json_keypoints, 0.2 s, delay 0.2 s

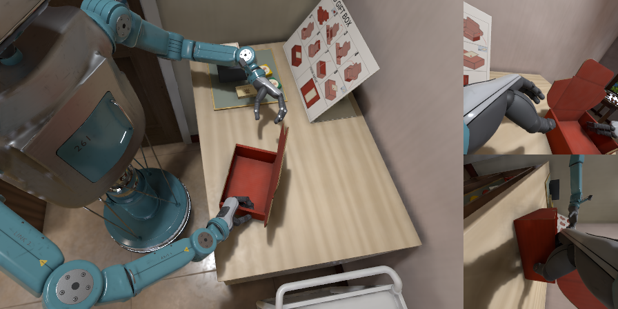R 554 38 858, 60 33 -72, -35 93 14, 4, tips 13 39 122, 20 58 124, 3 58 124. L 489 333 958, 22 -90 -39, -97 -22 -3, 47, tips 15 -16 125, 21 -78 125, 4 -78 125. Base. Camera 596 -182 1704, -19 41 -89, 91 42 1
{"right": {"points": [481.6, -2.2, 945.3, 558.3, 26.8, 856.8, 550.0, 48.9, 860.1], "thumb": [12.7, 39.3, 122.0], "index": [20.0, 58.1, 124.0], "middle": [3.4, 58.1, 124.1]}, "left": {"points": [463.3, 440.8, 1004.7, 456.4, 325.9, 956.9, 522.2, 340.9, 959.1], "thumb": [15.2, -15.8, 124.6], "index": [21.1, -78.1, 125.2], "middle": [4.4, -78.5, 125.5]}, "base": [0.0, 0.0, 0.000]}

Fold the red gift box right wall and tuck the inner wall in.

{"right": {"points": [480.8, 2.5, 937.4, 555.8, 35.1, 849.0, 548.5, 53.7, 851.9], "thumb": [16.6, 60.8, 112.8], "index": [19.9, 44.4, 118.4], "middle": [4.1, 50.1, 120.5]}, "left": {"points": [498.2, 461.9, 988.6, 496.5, 344.0, 947.9, 561.7, 362.6, 948.0], "thumb": [15.2, -15.9, 124.6], "index": [21.1, -78.7, 125.2], "middle": [4.3, -78.6, 125.5]}, "base": [0.1, 0.1, 0.000]}
